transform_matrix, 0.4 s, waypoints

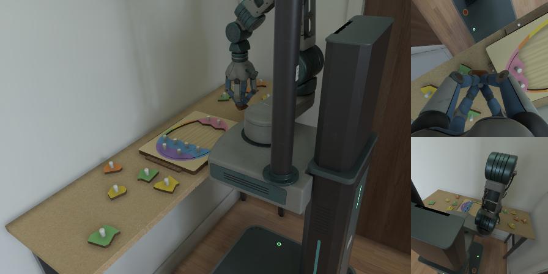R 276 -209 887, 0 -1 -100, 96 28 0, 9, tips 0 -12 157, 15 0 157, 0 15 157, -12 0 157. Base. Camera -339 800 1454, 53 -67 -52, -81 -58 -8
matrix: -0.277 0.961 0.001 0.276 0.961 0.277 -0.014 -0.209 -0.013 -0.003 -1.000 0.887; gripper: 0.009; thumb: 0.000 -0.012 0.157; index: 0.015 0.000 0.157; middle: 0.000 0.015 0.157; ring: -0.012 0.000 0.157
base: 0.000 0.000 0.000

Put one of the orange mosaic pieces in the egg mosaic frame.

matrix: 0.164 0.986 0.003 0.282 0.986 -0.164 0.001 -0.100 0.001 0.003 -1.000 0.883; gripper: 0.000; thumb: 0.000 -0.005 0.153; index: 0.004 0.000 0.151; middle: 0.001 0.003 0.150; ring: -0.002 0.000 0.152
